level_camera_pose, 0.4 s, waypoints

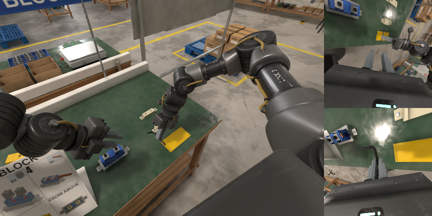R -12 591 395, -32 91 -28, 71 42 57, 6. L -151 429 271, 49 77 42, 58 -64 51, 22. Head -29 46. Camera 1512, 0 72 70, 100 0 0
R497648349468591472571542557006 L462607318549577542558436551022 E500500

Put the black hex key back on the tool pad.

R510656354486598488598512482000 E501500
